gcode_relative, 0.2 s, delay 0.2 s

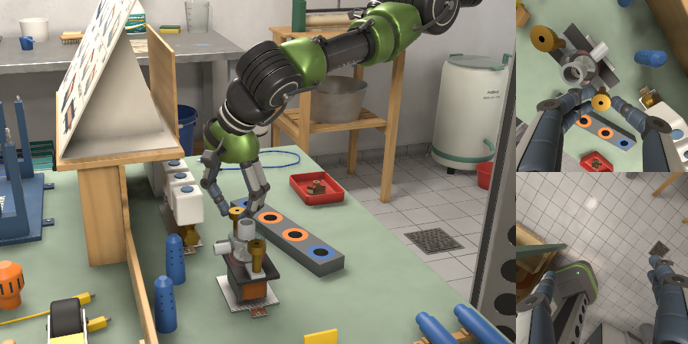R 326 -442 172, 16 -6 -99, -24 -97 3, 126, tips 0 -75 146, 12 74 147, -12 74 147. L 397 585 125, -6 0 -100, 98 -19 -6, 21, tips 0 20 145, 12 -18 147, -12 -18 147. Base. Camera 121 1376 548, 27 -88 -39, -96 -29 1

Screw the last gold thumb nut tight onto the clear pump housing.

T2 G91 G1 X8.9 Y-11.4 Z0.8 A0.0 B-0.2 C16.4 S26.8
T2 M100 (index) 0.0 -1.7 0.4
T2 M100 (middle) 0.0 -1.3 0.1
